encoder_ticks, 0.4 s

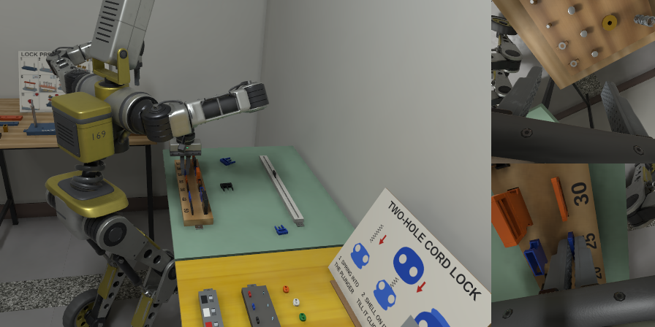R joints 104 27 -122 135 -99 63 53, 262 -90 39, 0 0 -100, -81 58 0, 6. L joints 90 78 -69 103 -85 110 -54, 381 410 223, 0 0 -100, 98 17 0, 70. Torso joints 331. Base. Camera -660 -1143 790, 69 57 -45, 66 -74 7
3227,2350,663,3583,917,2770,2650,6,3068,2937,1262,3222,1081,3301,1433,70,331,0,0,2048

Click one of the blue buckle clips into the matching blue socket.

3231,2352,666,3585,922,2772,2648,18,3068,2937,1262,3222,1081,3301,1433,70,331,0,0,2048
